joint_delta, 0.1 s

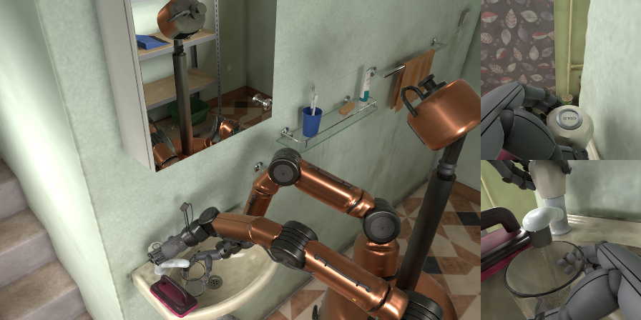R joints 5 56 -12 105 -41 -47 74, 599 -118 883, 33 80 -50, 92 -38 -1, 68, tips 12 0 105, 18 80 105, 3 80 105, -11 78 102. L joints -30 75 1 53 92 -48 -22, 709 -128 999, 63 -39 -67, -53 -85 0, 44, tips 10 -10 104, 18 -67 105, 3 -67 105, -11 -62 102. Torso joints 121. Camera 406 767 1980, 4 -82 -57, -100 -4 0

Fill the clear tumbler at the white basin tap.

R499499500501500500500485t502544492i500476500m500486499r500493500 L490544509419536429483485t509457484i499525494m500515496r501505499
